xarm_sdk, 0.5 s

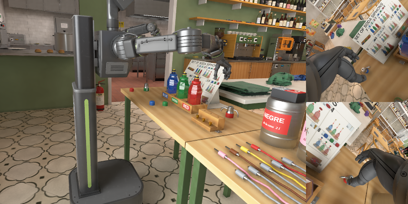R 588 -291 959, 0 1 -100, 100 -1 0, 59, tips 12 3 104, 20 75 106, 5 75 105, -8 33 55, -18 33 50. L 513 281 1063, 0 0 -100, -95 30 0, 50, tips 13 -8 105, 20 -70 105, 5 -71 105, -8 -34 55, -18 -33 50. Base. Camera -216 -1160 1123, 40 87 -28, 91 -40 5
right.set_servo_cartesian([588.0, -290.8, 958.9, 180.0, -0.5, 89.2])
right.set_gripper_position(624)
right.move_thumb(12.3, 3.4, 104.3)
right.move_index(20.0, 75.4, 105.5)
right.move_middle(5.2, 74.9, 105.4)
right.move_ring(-7.9, 33.3, 55.2)
right.move_little(-17.8, 33.0, 50.1)
left.set_servo_cartesian([512.5, 280.9, 1062.6, 179.9, 0.0, -107.3])
left.set_gripper_position(525)
left.move_thumb(12.5, -8.1, 104.5)
left.move_index(19.7, -70.4, 105.3)
left.move_middle(5.2, -70.5, 105.1)
left.move_ring(-8.5, -33.6, 55.2)
left.move_little(-17.9, -32.5, 49.7)
base.move(0.0, 0.0, 0.0)

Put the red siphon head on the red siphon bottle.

right.set_servo_cartesian([619.8, -361.2, 878.0, 179.7, 0.0, 78.9])
right.set_gripper_position(626)
right.move_thumb(12.4, 3.3, 104.3)
right.move_index(19.9, 75.6, 105.3)
right.move_middle(5.1, 75.1, 105.4)
right.move_little(-17.3, 33.1, 49.6)
left.set_servo_cartesian([512.6, 280.9, 1062.5, 179.9, 0.0, -107.3])
left.move_thumb(12.4, -8.8, 104.9)
left.move_index(20.4, -70.7, 105.2)
left.move_middle(5.5, -69.9, 105.6)
left.move_ring(-8.5, -33.6, 55.4)
left.move_little(-17.4, -32.4, 49.2)
base.move(-0.2, 0.2, 0.0)
